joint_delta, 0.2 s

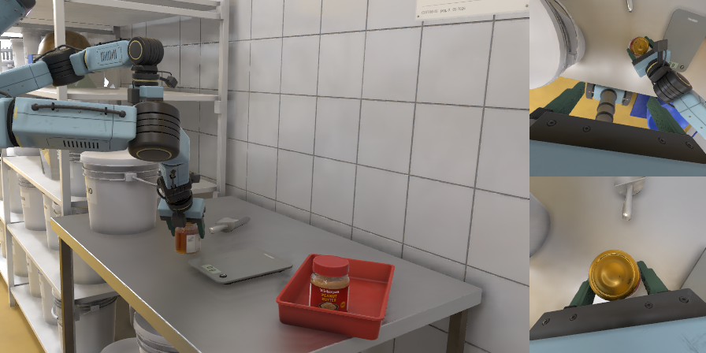R joints 90 28 -119 90 -110 28 -149, 550 -62 55, 41 43 -81, 72 -69 0, 68. L joints 109 10 -90 77 108 -97 69, 457 -1 325, 0 0 -100, 0 -100 0, 110. Torso joints 291. Camera -82 -1259 466, 59 79 -18, 81 -59 4

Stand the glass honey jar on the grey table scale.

R532512508525528520489490 L500501500502500500501500
